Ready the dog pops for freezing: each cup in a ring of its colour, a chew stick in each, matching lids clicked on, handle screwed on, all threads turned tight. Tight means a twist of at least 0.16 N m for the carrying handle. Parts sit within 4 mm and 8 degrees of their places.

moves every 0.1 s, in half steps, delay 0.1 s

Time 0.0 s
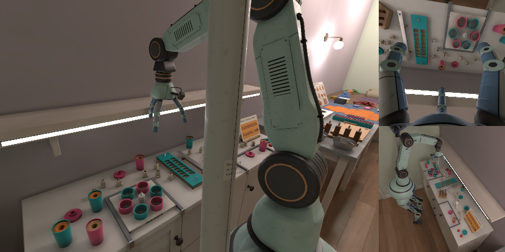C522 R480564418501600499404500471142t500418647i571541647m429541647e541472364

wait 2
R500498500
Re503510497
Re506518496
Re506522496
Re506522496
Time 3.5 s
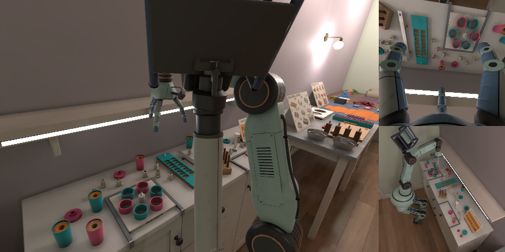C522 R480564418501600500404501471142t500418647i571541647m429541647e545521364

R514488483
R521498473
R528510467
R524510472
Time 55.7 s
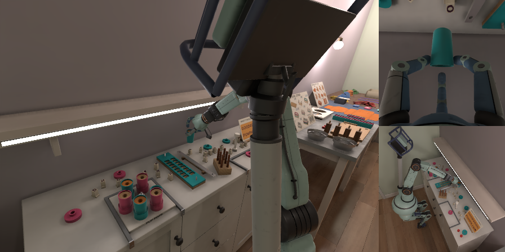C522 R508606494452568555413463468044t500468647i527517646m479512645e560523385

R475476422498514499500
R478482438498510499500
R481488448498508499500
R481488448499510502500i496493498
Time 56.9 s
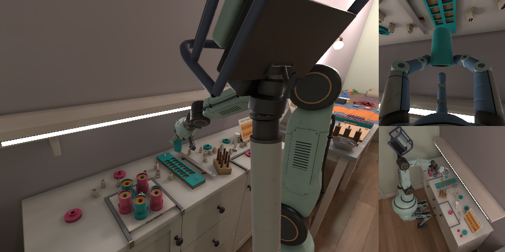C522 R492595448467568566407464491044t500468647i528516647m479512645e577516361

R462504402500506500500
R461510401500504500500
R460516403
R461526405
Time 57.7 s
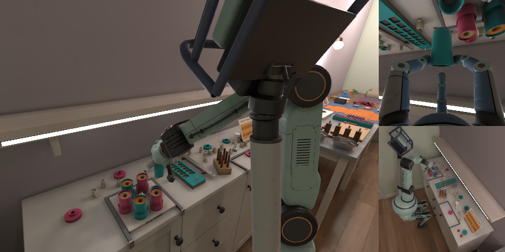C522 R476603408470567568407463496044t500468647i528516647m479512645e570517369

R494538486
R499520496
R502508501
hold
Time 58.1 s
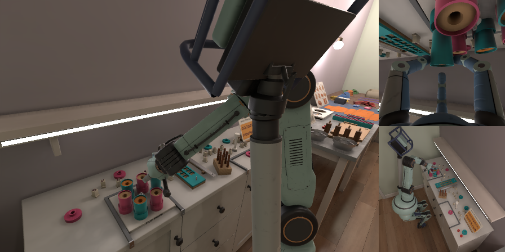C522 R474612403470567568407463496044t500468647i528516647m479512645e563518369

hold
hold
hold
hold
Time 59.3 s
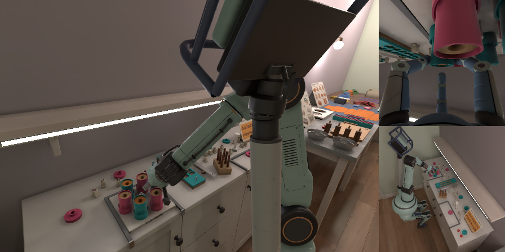C522 R474621403470567568407463496044t500468647i528516647m479512645e557520369

hold
Rt500504499i496496499
R501498498t500501500i499499500
R502494494t500499500i501500500m499501500
R503490490t500497500i503501500m497502500
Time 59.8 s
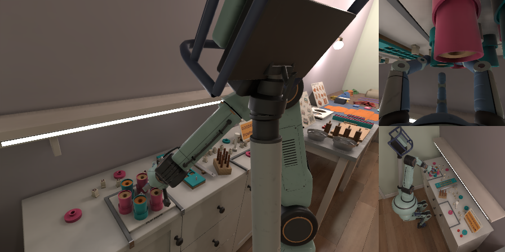C522 R474621403470567568407463496044t500468647i528517647m479512645e556520369

R507484483t500495499i504502499m495503500
R511480480t500496500m495503501
R507486485t500498500i501500500m494503501
Rm495503501
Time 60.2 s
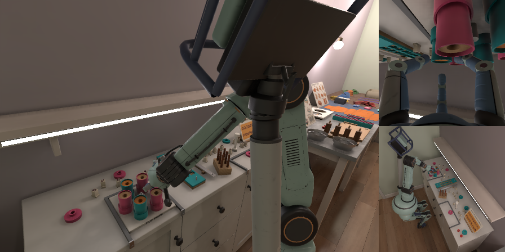C522 R476618400470567568407463496053t500463647i532519646m475515645e560519369

Rt500501500m496502501
hold
R501498503t500507500i495497500m503498501
R512490514496502499500t500506499i491495500
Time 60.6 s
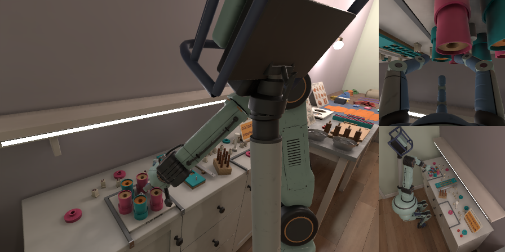C522 R476617399470567568407463496056t500464647i532518647m470518646e560519369

R526480529490504497500t500506500i496498500m504498500
R546478553483508494500t500506500i496498500m505497500
R561480570475510494500i500500499m505497500
R572484584473512493500t500501499i486491497m503498499
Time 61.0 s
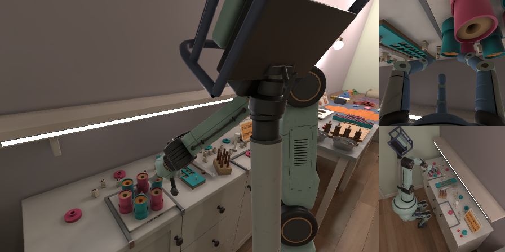C522 R483613406474575561406465503056t500472647i542526649m475515647e569517369

R577488592473514491500t500501499i472482496m504498498
R579492593472518489500t500501499
R579496593473518487500
R574494583473516487500
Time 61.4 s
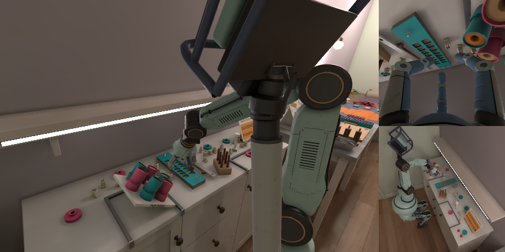C522 R499611424482588544406472519039t500474646i528516647m479512645e580516363

R575492575472516489500t500500501i498499501m498501502
R575492575471516491500t500501500i500501500m500500501
R575494575472516489500t500503499i497499499m504498499
R576496571472516489500t500500501i500501500m499500500
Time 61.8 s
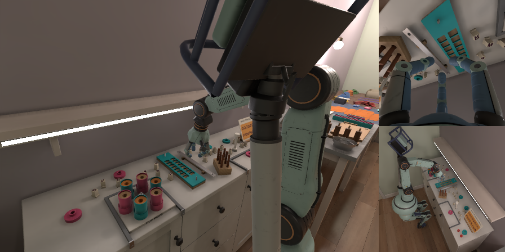C522 R515609439493597525407484534035t500474646i522513646m478513646e573516361

R580496570474516489500t500499501
R583496569476514490500
R580496564479512493500i501500501
R573498553487508496500
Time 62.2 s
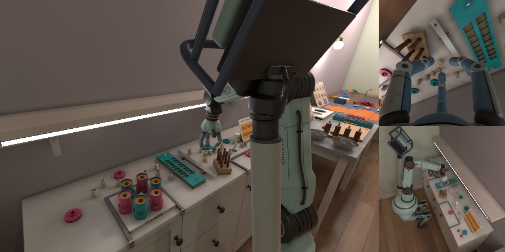C522 R533608454500600505411498546035t500474647i522513646m478513646e564518372

R564498542494504498500
R548498528497502501500
R531498516
R515500507
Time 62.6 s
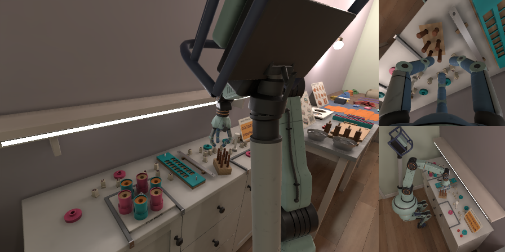C522 R545608462500600499413500548036t500474647i522513647m477513646e563521380

hold
R500500500
hold
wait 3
R498514499t500505500i496498500m503498501
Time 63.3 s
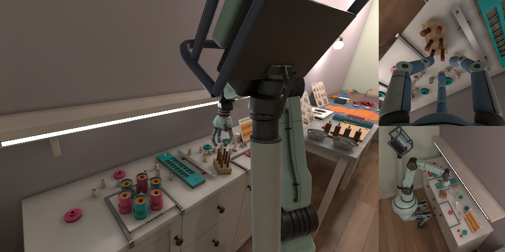C522 R547608462500600500413500548036t500474647i522513647m477513646e563521380

R498528499
R498532499t500505500i496498500m504498500
R498528499t500505500i496497500m505497500
R500524500t500505500i496497500m505497500
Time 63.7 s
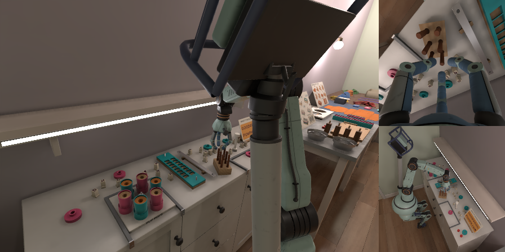C522 R546613462500600500413501548027t500479647i519511647m480511647e563521382

R500518500t500505500i496497500m505498500
R500510500t500505500i495498500m505497500
R500504500t500505500i495498500m505497500
Rt500505500i495498500m505497500
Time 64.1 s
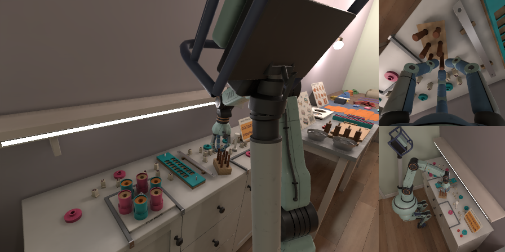C522 R546616462500600500413500549015t500486647i514508647m486508647e563522383

Rt500505500i495497500m505497500
Rt500506500i495497500m505497500
R500498500t500503499i497498498m504498498
R500488500t500505496i493495495m508495494
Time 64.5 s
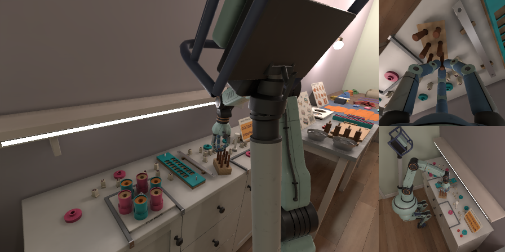C522 R546616462500600500413500549008t500490648i510506648m489506648e563522383

R500472500t500508494i489493492m512493491
R500454500
R496442499m511494494
R481430488i490495494
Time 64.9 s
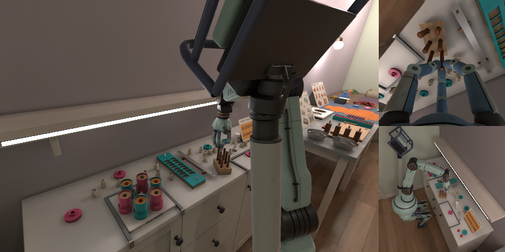C522 R546609462500600500413500549006t500490646i510505646m490505646e563521381

R462426475
R443432463
R430446456
R421454451
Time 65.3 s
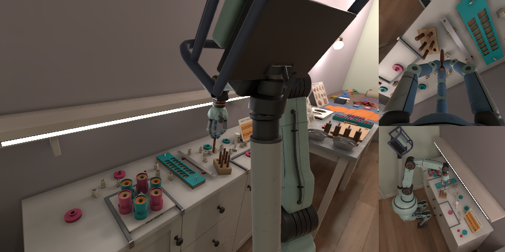C522 R536594456501600500413501549006t500490646i510506646m490505646e564519375

R418460448
R417466446
R415470445
R413474445
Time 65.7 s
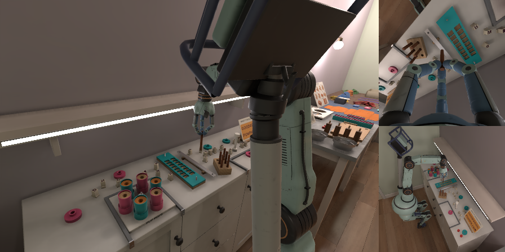C522 R519586445501600500413501549006t500490646i510506646m490505646e565518371

R413476445
R416480448
R414482447499500504500
R412486446
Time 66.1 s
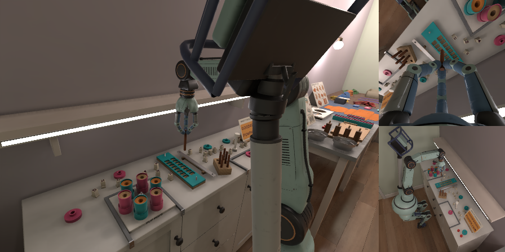C522 R500580433501600501413501549006t500490646i510506646m490505646e563519372

R411490444
R413494445
R415498445
R413504445
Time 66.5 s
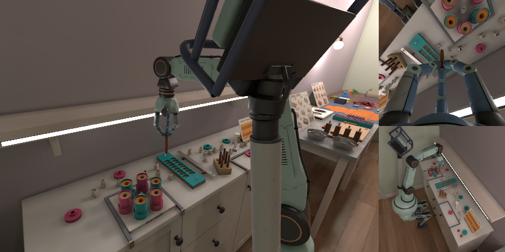C522 R480578420501600501413500549006t500490646i510506646m490505646e556521375

R414512447
R426522455
R442532464
R467532479
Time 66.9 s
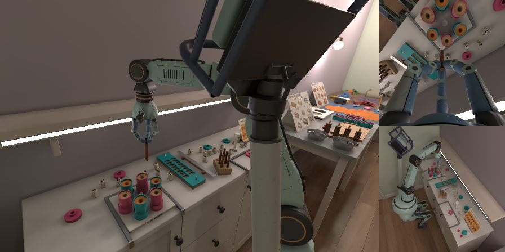C522 R463582410501600501413500549006t500490646i510506646m490505646e545525377

R486526491
R497514497
hold
R500500500
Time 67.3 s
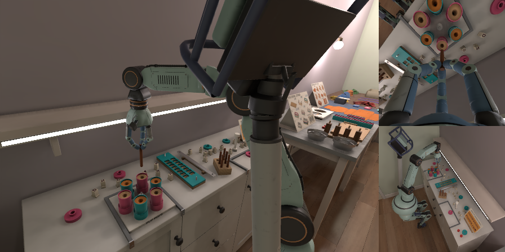C522 R460586407500600500413500549006t500490646i510506646m490505646e541527377

hold
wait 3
R500524500498500499500
R499550502
R499556502
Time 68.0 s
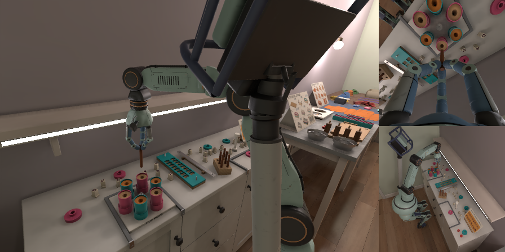C522 R460588407500600500413500549006t500490646i510506646m490505646e541527377

R500552500
R500542500
R499534502
R500544500
